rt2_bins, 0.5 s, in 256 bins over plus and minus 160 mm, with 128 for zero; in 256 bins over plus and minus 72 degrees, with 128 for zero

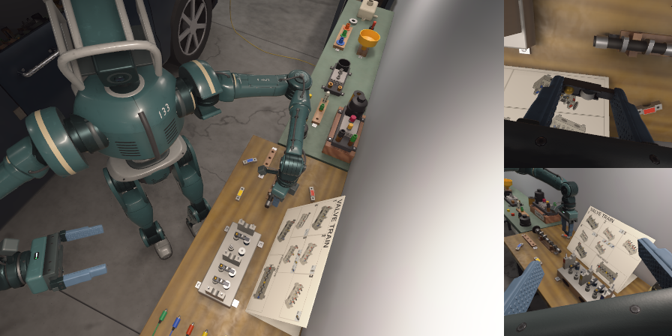R 380 -218 1251, 20 96 -18, 92 -12 38, 110. L 404 322 986, 2 -1 -100, -43 90 -2, 56. Base. Camera 687 -89 1903, -40 36 -84, 55 83 9

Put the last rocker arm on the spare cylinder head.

0 128 128 128 128 128 128 0 149 31 138 126 116 58 149 128 128 128
